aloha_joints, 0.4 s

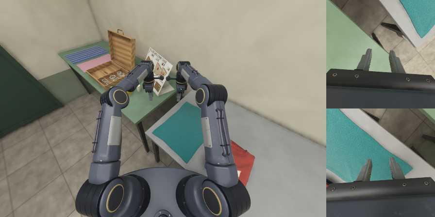R joints -15 64 -11 39 -5 90 -77, 620 -109 149, -17 5 -98, 98 -3 -18, 39. L joints -8 69 19 32 -30 96 -72, 629 87 148, -18 -6 -98, -98 3 18, 39. Torso joints 500. Base. Head 0 50. Camera 52 0 710, 64 0 -77, 0 -100 0
[-0.136, 1.197, 0.332, 0.553, -0.532, 1.681, -1.253, 0.35, -0.254, 1.110, -0.187, 0.685, -0.095, 1.574, -1.344, 0.35, 0.500, 0.000, 0.000, 0.000, 0.001, 0.872]

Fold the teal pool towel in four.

[-0.098, 1.048, 0.321, 0.913, -0.499, 1.474, -1.012, 0.35, -0.235, 1.152, -0.189, 0.640, -0.154, 1.549, -1.502, 0.35, 0.500, 0.000, 0.000, 0.000, 0.002, 0.870]
